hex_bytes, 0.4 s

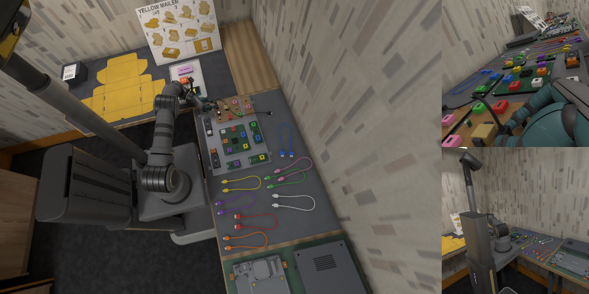R -137 858 610, 89 42 16, 19 -3 -98, 3, tips 14 27 104, 13 48 106, 6 38 53. Base. Camera 903, -11 91 39, 99 12 0

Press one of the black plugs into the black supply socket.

7F97F5823863573717FFF80C8587CB80E7BB7D8800800800800800800
